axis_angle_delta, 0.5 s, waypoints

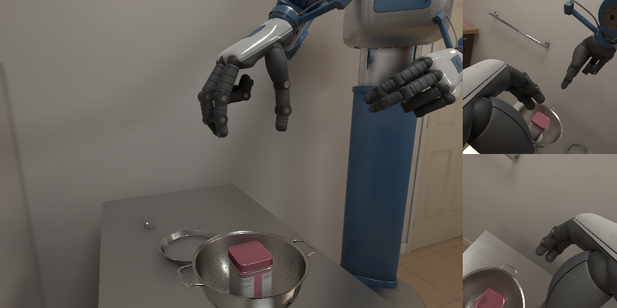R 948 -298 1255, 0 0 -100, 72 -69 0, 107, tips 21 2 177, 33 131 178, 9 131 178, -14 57 94, -30 55 85. L 721 -82 1291, 0 -85 -53, -100 0 -1, 98, tips 21 -7 177, 34 -126 178, 9 -126 178, -14 -57 94, -31 -56 85. Camera 1475 -117 1324, -90 -38 -22, -39 92 -1

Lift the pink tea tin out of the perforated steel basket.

right position: 0.0 0.0 -12.4; gripper: 10.7; thumb: 0.0 0.0 0.0; middle: 0.0 0.0 0.0; ring: 0.0 0.1 0.0; little: 0.0 0.0 0.0
left position: 0.0 0.0 -12.4; gripper: 9.8; thumb: 0.0 0.0 0.0; index: 0.0 0.0 0.0; middle: 0.0 0.0 0.0; ring: 0.0 0.0 0.0; little: 0.1 0.1 0.0
